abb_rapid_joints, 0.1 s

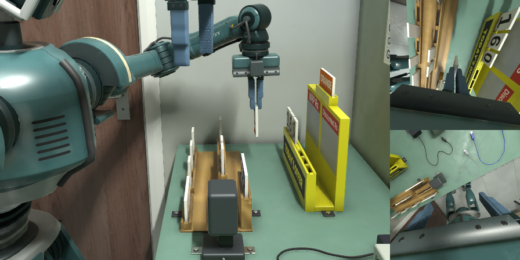R joints 145 12 -104 83 -37 98 -112, 352 -7 398, 0 0 -100, 0 -100 0, 110. L joints 53 86 -31 106 -87 111 -56, 359 467 201, 2 1 -100, 96 27 2, 5. Torso joints 379. Base. Camera 560 -674 495, -29 91 -30, 96 29 -3
T_ROB_R: MoveAbsJ [145.5,12.3,-103.7,82.9,-36.7,97.6,-112.5], vmax, fine, tool0;
T_ROB_R: g_MoveTo 110.0;
T_ROB_L: MoveAbsJ [53.1,85.9,-30.8,105.7,-87.0,111.4,-55.7], vmax, fine, tool0;
T_ROB_L: g_MoveTo 5.2;
Set_torso [378.8];
Set_base [0.0,0.0,0.0];

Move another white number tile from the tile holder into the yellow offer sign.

T_ROB_R: MoveAbsJ [145.5,12.3,-103.7,82.8,-36.7,97.8,-112.5], vmax, fine, tool0;
T_ROB_L: MoveAbsJ [64.1,75.0,-39.0,101.0,-92.9,115.0,-52.4], vmax, fine, tool0;
T_ROB_L: g_MoveTo 0.2;
Set_torso [377.8];
